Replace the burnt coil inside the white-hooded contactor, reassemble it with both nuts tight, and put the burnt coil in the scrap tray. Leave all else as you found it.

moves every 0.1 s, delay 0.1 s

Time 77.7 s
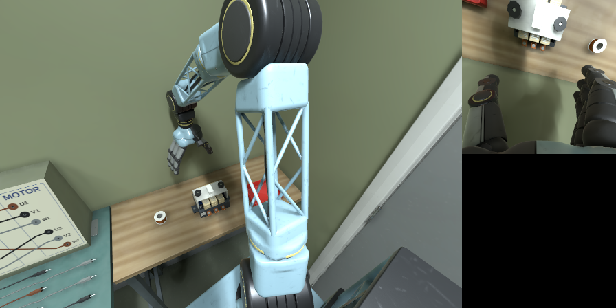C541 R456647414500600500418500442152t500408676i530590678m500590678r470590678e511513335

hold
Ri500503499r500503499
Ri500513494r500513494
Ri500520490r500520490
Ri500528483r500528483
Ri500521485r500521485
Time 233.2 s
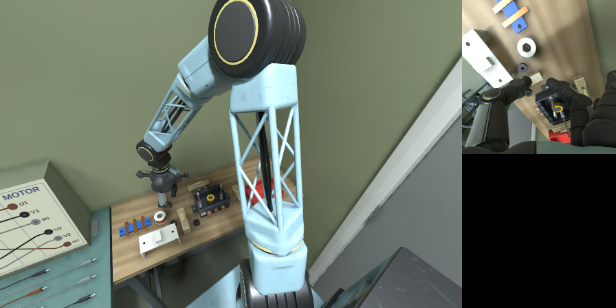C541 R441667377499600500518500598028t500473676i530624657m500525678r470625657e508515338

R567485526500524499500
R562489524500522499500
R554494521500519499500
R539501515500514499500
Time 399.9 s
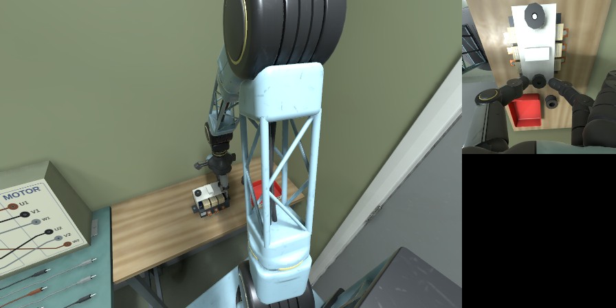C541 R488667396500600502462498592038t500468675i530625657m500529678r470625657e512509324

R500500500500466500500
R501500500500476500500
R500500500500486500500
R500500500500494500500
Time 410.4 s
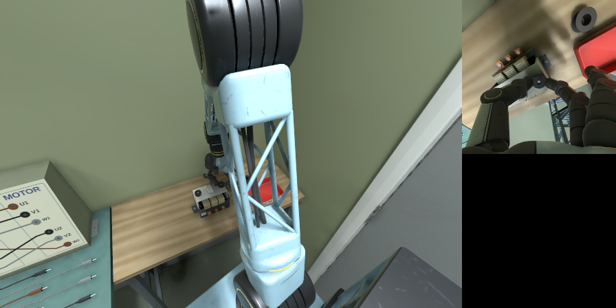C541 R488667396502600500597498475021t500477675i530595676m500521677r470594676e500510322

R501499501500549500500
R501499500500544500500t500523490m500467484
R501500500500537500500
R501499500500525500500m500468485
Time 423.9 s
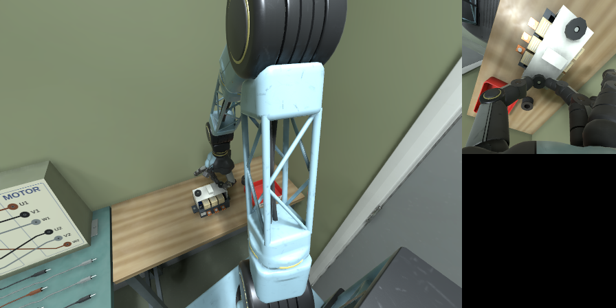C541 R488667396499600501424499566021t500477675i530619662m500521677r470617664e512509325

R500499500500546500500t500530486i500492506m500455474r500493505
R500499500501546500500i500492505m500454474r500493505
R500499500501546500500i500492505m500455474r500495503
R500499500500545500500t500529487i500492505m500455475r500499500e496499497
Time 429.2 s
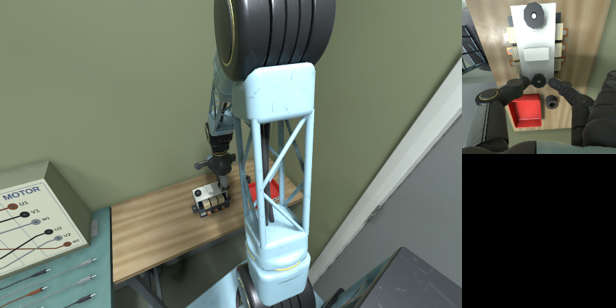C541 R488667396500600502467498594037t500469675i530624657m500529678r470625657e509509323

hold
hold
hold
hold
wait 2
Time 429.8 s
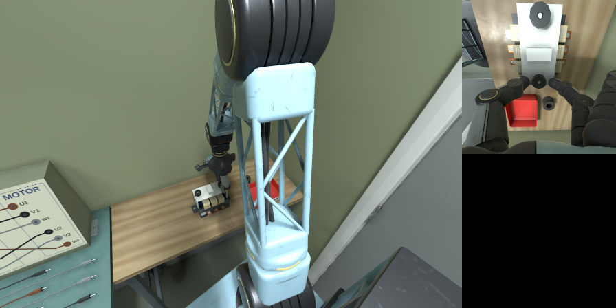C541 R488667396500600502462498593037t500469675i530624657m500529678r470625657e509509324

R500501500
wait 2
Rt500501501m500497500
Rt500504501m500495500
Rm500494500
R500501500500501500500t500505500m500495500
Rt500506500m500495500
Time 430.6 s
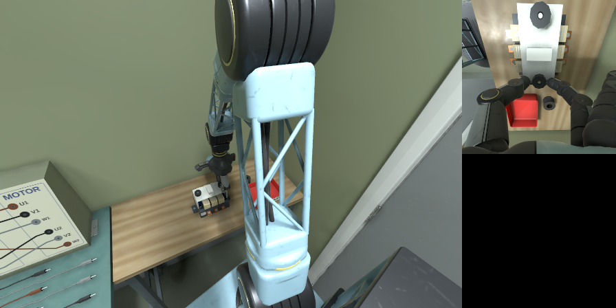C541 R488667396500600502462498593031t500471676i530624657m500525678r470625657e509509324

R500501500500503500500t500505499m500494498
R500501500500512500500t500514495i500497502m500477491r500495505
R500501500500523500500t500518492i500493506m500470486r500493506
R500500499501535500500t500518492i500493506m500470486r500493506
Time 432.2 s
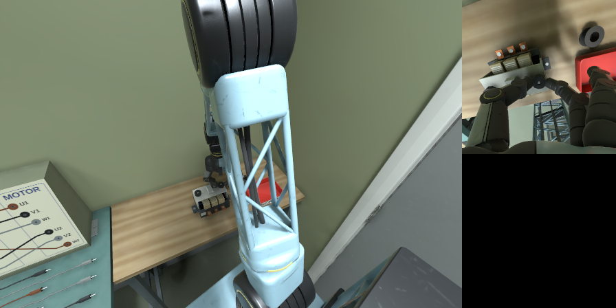C541 R488668396502600500600498503021t500477675i530599675m500521677r470599675e498510322

R500500500500541500500
R501499500501537500500
R500499500500533500500t500525489m500460478
R500499500500529500500
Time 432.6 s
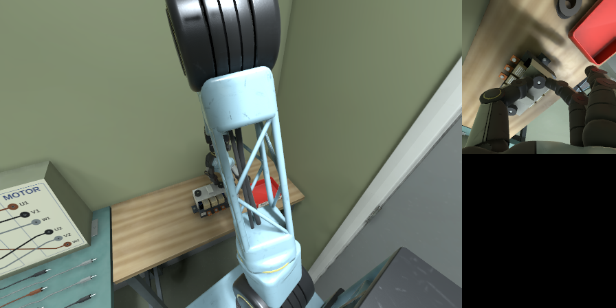C541 R488668396502600499585498447021t500477675i530595676m500521677r470595676e494511321

R500499500500526500500m500459478
R501499500500524500500
R501499500500522500500
R500499500500519500500
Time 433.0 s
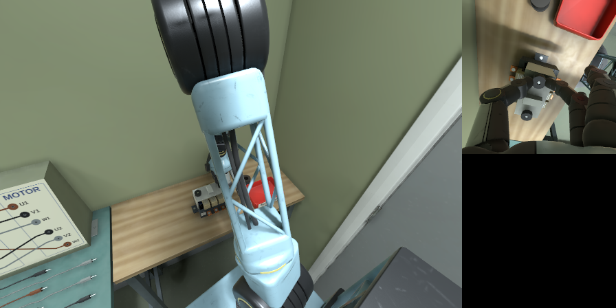C541 R488668396501600498559498419021t500477675i530595676m500521677r470595676e491511321

R500499500501515500500
R501499500500511500500
R501499500500507500500
Rm500460479
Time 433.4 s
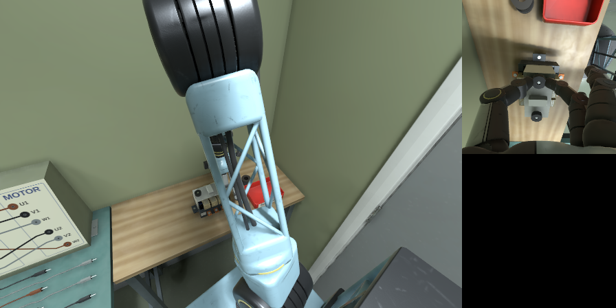C541 R488668396501600499541498409021t500476675i530595676m500521677r470595676e490512321

hold
hold
R500499500500500500500t500517493m500473488
Rt500504499m500493498
R500499500500500500500t500499500m500500501
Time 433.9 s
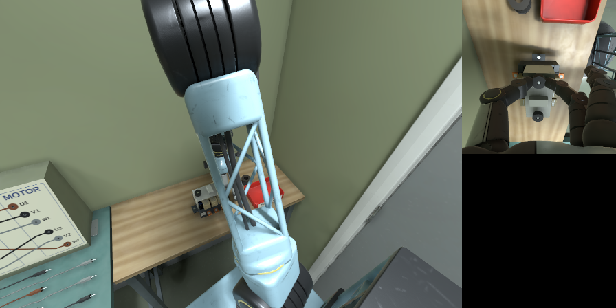C541 R488668396501600498539498408021t500476675i530595676m500521677r470595676e490512320

R500499500500499500500m500501500
R500498500500495500500t500500499
R500497500500488500500t500500499m500500499
R500497500500473500500t500497500i500502499m500503499r500502499
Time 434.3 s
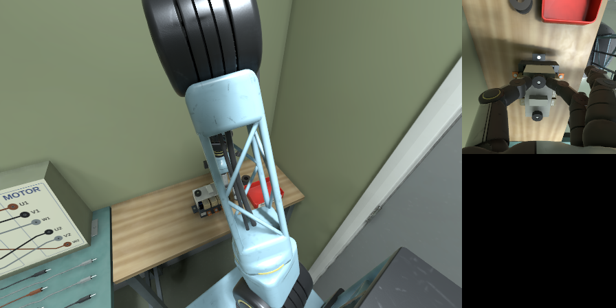C541 R488668396501600498542498409026t500474675i530595676m500523678r470595676e490511320

R500498499500459500500t500494501i500513493m500506500r500513494
R500498500500451499500i500517491r500517491
R500497500500450499500i500516490r500520488
R500497500500450500500i500513490r500516489
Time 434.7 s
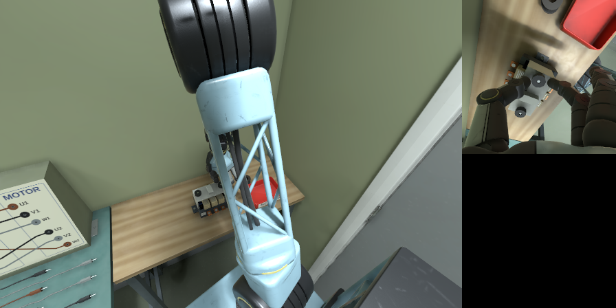C541 R488667395502600499580498440035t500470675i530606671m500528678r470605671e494510320

R500498500500451500500i500507495r500512491
R500499500500452500500i500508494r500507494
R500499499500453500500r500504496
R500500499500453500500i500506495
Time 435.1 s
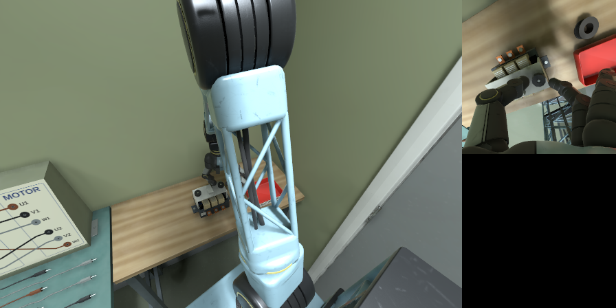C541 R488666396502600500600498505037t500469676i530617664m500529678r470622659e498510320

R501500500500453500500i500505495
R500500500500453499500i500505496r500501499
R500500500500453499500
R500501499500455500500i500505496
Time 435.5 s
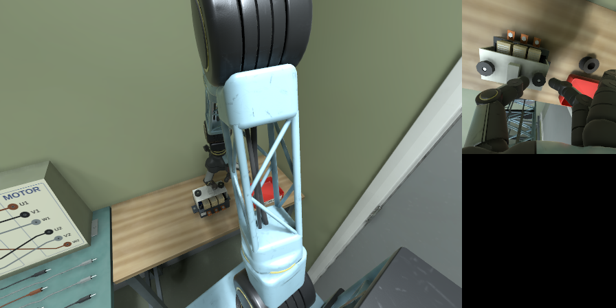C541 R488666396502600502576498565037t500469676i530621660m500529678r470624657e502509320

R500504500499460500500
R501506500499468500500i500502498
R500505500500478500500
R500503500500487500500
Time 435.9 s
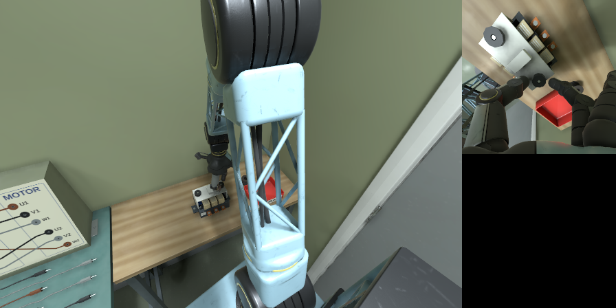C541 R488667396501600502530498596037t500469676i530625657m500529678r470624657e505509322

R500501500
R500501500
hold
hold
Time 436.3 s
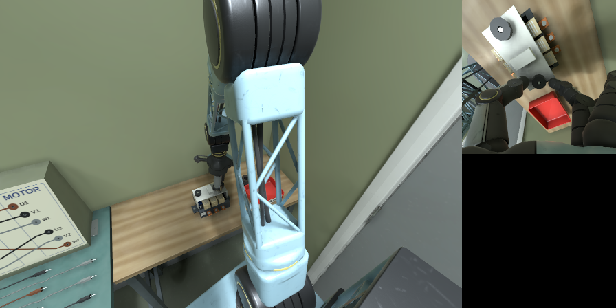C541 R488668396501600501518499598037t500469676i530625657m500529678r470624657e505509323

Rt500502500m500498500
Rt500504500m500496500
hold
R501501500501501500500t500504500m500496500
Rt500504500m500496500
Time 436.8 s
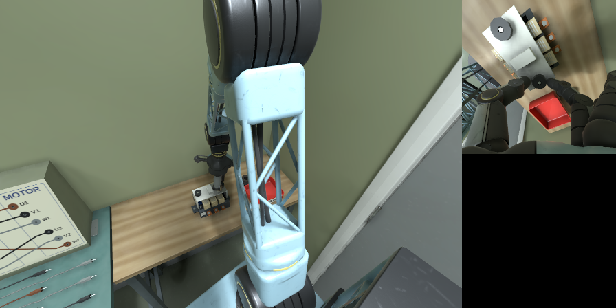C541 R488668395501600501518499598031t500471676i530625657m500526678r470624657e505509323

R500501501500503500500t500504500m500496500
R500501501500510500500t500504500m500501500
R500501500500517500500t500503499i500499501m500494498r500500501
R500501500501522500500t500516494i500495504m500473489r500497503
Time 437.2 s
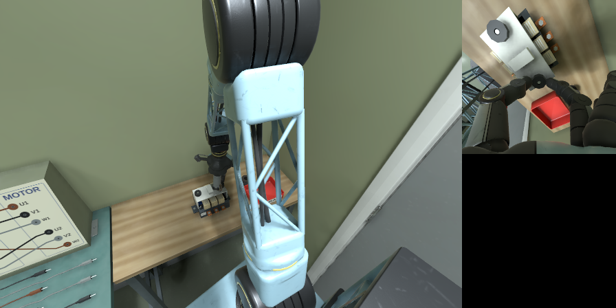C541 R488668396501600501527499596026t500475675i530625657m500524678r470624657e505509323

R500501500501523500500t500529486i500493506m500454475r500493506
R500500500500523500500t500535482i500493506m500448467r500493506
R500500500500522500500t500533483i500492506m500450469r500492506
R499500500500515500500t500533483i500492506r500492506
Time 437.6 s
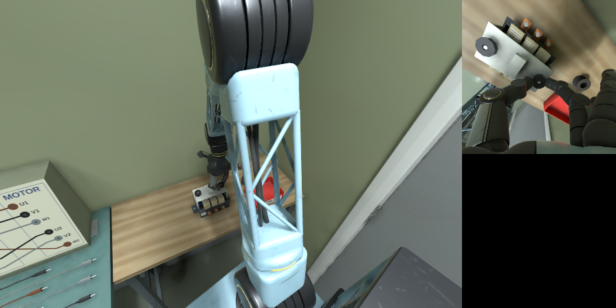C541 R488668396501600501555498584021t500477674i530618663m500521677r470618662e503510323

Rt500532484i500492506m500452471r500492506
Rt500531485i500492505r500492505
Ri500492505m500453472r500492505
Ri500493504r500492505
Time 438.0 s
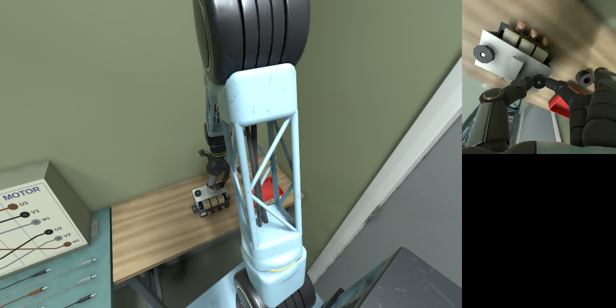C541 R488668396501600501561498579021t500477674i530608670m500521677r470608669e502510323

R500499500500505500500i500493504r500492505
R500499500500512500500r500493504
R500500500500518500500
R500500500500520500500i500497501m500453473
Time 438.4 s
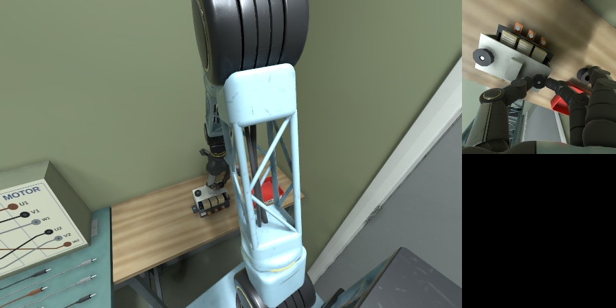C541 R488668395502600501568498573021t500477674i530600674m500521677r470599675e502510322

R500499500500516500500
R500499500500510500500i500497501r500498500
Ri500497501
Rt500530486i500497501r500498501
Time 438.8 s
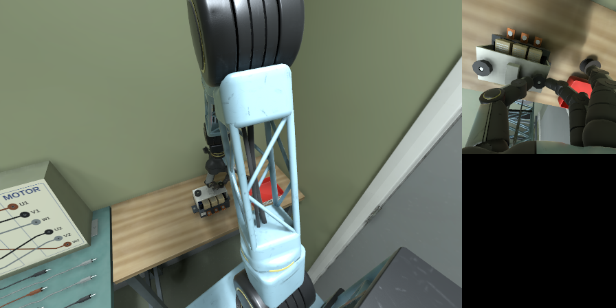C541 R488668395502600501580498560021t500477674i530597675m500521677r470597675e500510322

hold
hold
R500500500500509500500
R500500500500516501500
R500500500500520501500e500500500
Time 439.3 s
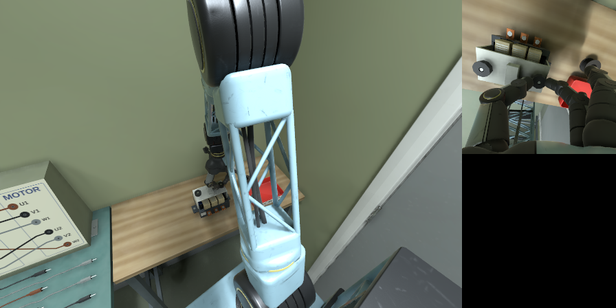C541 R488668395502600501581498558021t500477674i530594676m500521677r470596676e500510322

R500500500500519500500
R500499500500513500500
R500500500500507500500
hold
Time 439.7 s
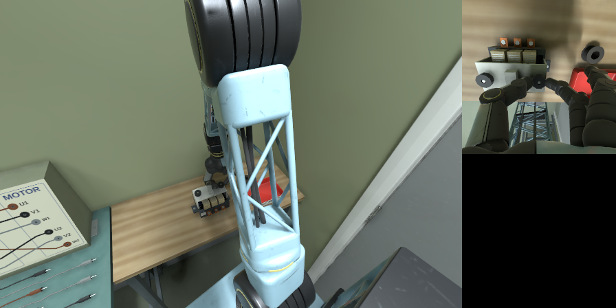C541 R488668396502600501592498539022t500477674i530594676m500522677r470596676e500510322

hold
R500500500500509500500m500454473r500499500
R500500500500516500500
R500500500500520500500
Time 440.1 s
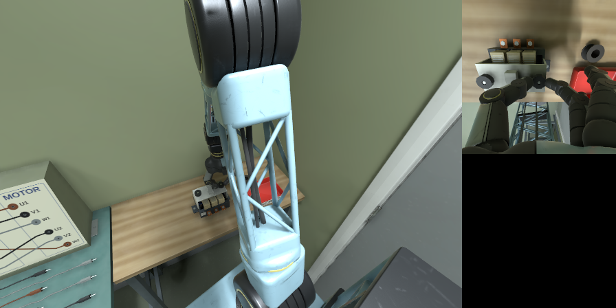C541 R488668396502600501593498535022t500477674i530594676m500521677r470595676e499510322

R500500501500520500500
R500500502500514500500
hold
R500499504500502501500
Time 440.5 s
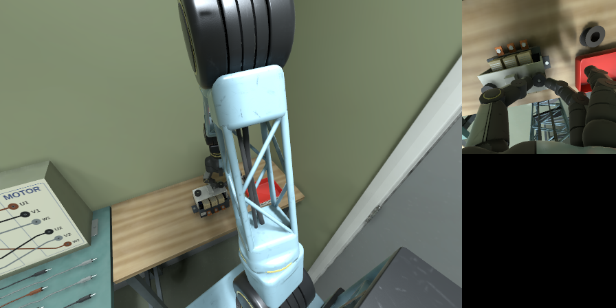C541 R488668395503600500599497513020t500477674i530594676m500520677r470595676e498510322

Rt500529487m500456475
hold
Rt500528487m500457476
Rt500515495m500477491
Rt500501500m500499500
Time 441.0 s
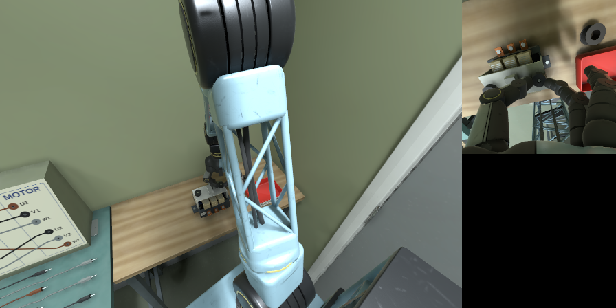C541 R488668395502600500599498512020t500477674i530594676m500520677r470595676e498510322

Rt500499500m500500501
Rm500500499
Rt500500499m500500499
Rt500500499
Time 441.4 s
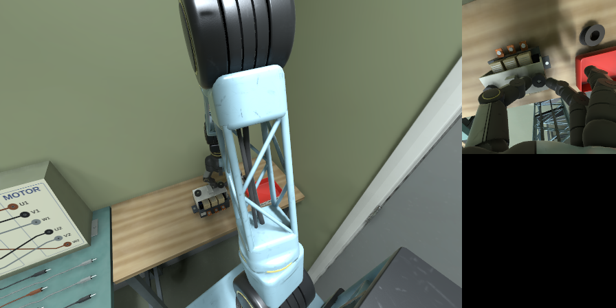C541 R488668395502600500599498511026t500474675i530594676m500523678r470595676e498510322

Rt500497499i500502499m500503499r500502499
Rt500495500i500515492m500506500r500515492
Rt500493501i500520489m500507501r500517491
Rt500496501i500520488m500504501r500516490
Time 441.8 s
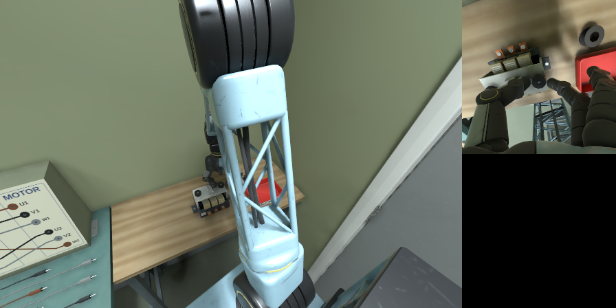C541 R488668395502600500599498511033t500470675i530603672m500527677r470603672e498510322

Rt500499501i500516489r500516489
Ri500511492r500513490
Rr500509493
Ri500503498r500503497
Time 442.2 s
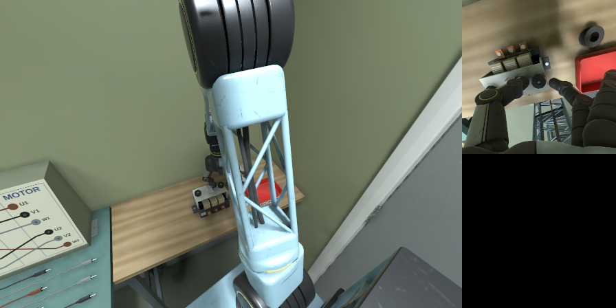C541 R488668396502600500599498511038t500468676i530623659m500530678r470622660e498510322

R500496500i500503497r500504497
R500489500i500502498
R500483500r500502498
R500481500
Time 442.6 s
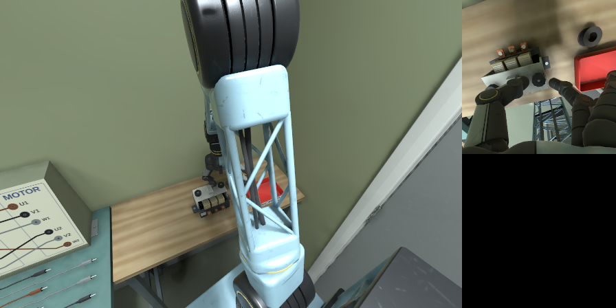C541 R488665396502600500599498512038t500468676i530624657m500530678r470624657e499510320

R499484500
R499489500
R500494500
hold
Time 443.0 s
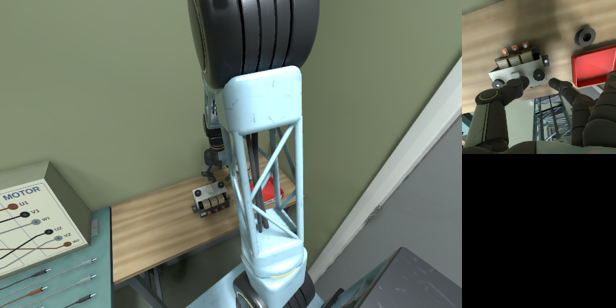C541 R488659396502600500599498512038t500468676i530625657m500530678r470625657e502508316

hold
hold
R505502504500499500500t500498500m500502500
R512503510500497500500t500494500m500505500
R523506521500493500500t500491500m500508500
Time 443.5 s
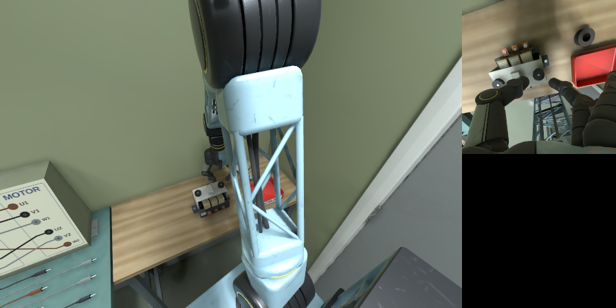C541 R488659396502600500599498512039t500468676i530625657m500530678r470625657e502508316

R533509530500490500500m500507500
R543515537500488500500
R547520541500487501500
R546528539500487500500
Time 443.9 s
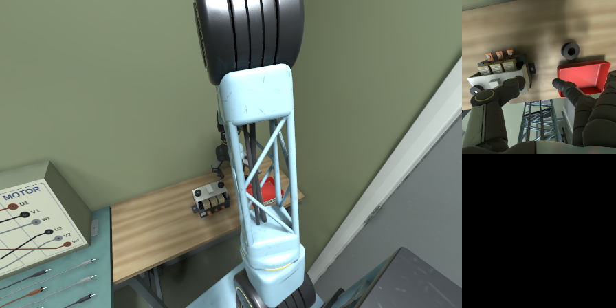C541 R500663407501600500597499524054t500460676i530625657m500538678r470625657e502511326

R541533535501489500500
R529535526501492500500
R519532516501495500500
R508523507
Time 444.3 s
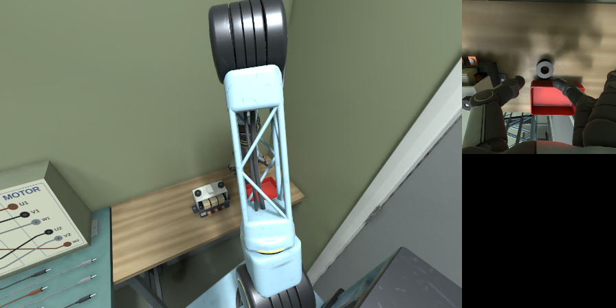C541 R517675420500600499592500539056t500460676i530625657m500538678r470625657e505519345

R502512502
R499503500501500500500
R499501499
hold
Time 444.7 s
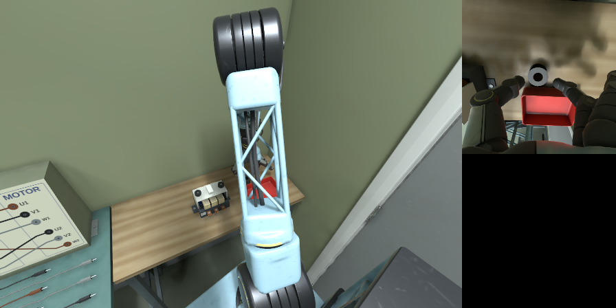C541 R519681422500600500591500541056t500460676i530625657m500538678r470625657e505522351

hold
R500500500
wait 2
R499505499
R499511499
R499515499
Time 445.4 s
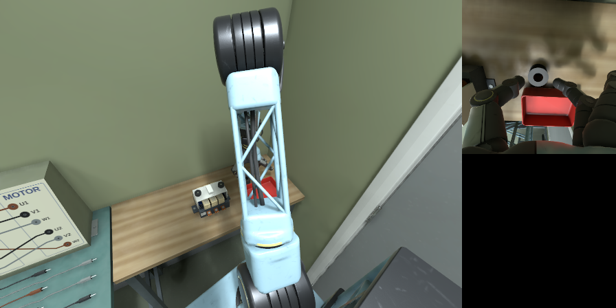C541 R519682422500600500591500541056t500459676i530625657m500538678r470625657e505522351

R500515500
R501511500
R501507500
hold
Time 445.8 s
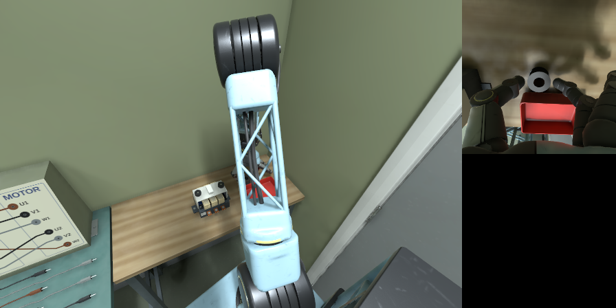C541 R519688422500600500591500541056t500459676i530625657m500538678r470625657e505525355

hold
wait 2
Rt500503500m500497500
Rt500507500m500493500
Rt500510500m500490500
